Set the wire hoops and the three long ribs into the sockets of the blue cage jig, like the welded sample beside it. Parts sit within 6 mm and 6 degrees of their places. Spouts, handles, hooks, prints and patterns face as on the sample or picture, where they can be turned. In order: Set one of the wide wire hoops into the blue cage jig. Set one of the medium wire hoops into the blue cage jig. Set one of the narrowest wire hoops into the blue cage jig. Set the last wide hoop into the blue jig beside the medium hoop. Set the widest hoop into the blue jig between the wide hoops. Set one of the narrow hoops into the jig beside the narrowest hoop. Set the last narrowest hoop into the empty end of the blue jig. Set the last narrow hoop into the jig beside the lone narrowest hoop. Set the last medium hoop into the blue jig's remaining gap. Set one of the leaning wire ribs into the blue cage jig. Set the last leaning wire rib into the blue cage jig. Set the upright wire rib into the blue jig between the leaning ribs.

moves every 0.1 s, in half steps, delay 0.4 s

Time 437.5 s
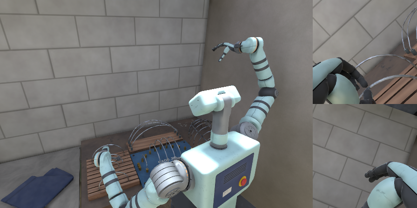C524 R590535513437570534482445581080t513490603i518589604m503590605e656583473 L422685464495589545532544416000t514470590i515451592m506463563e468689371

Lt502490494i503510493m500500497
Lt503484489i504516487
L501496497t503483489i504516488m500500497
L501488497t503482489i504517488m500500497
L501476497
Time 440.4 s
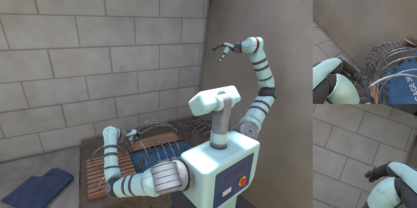C524 R590535513437570534482445581080t513490603i518589604m503590605e656583473 L472662471542589519431545443000t515467590i516457592m506463553e452669390

L529536502502520499500
L515540500500510500500
L505534497
L501524497
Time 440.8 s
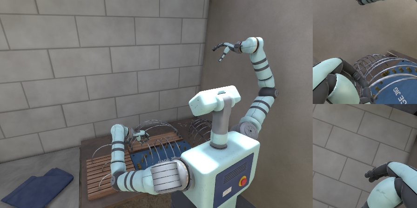C524 R590536513437570534482445581080t513490603i518589604m503590605e656583473 L485667473545589508419545462000t515467590i516457592m506463553e456669398

hold
hold
L501498497
hold
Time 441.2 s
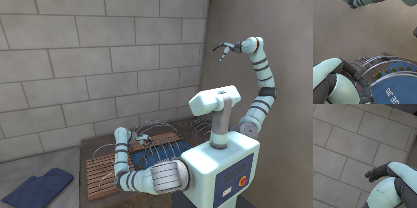C524 R590535513437570534482445581080t513490603i518589604m503590605e656583473 L488676474546589505416545469000t515467590i516457592m506463553e460671400

hold
hold
L498502496
L498506496503502501500
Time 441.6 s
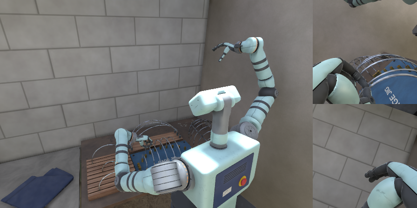C524 R590536513437570534482445581080t513490603i518589604m503590605e656583473 L488676474546589505416545468000t515467590i516457592m506463553e460672400

L498506496
L499506498503502501500
L499504498
L501504497
L500504496
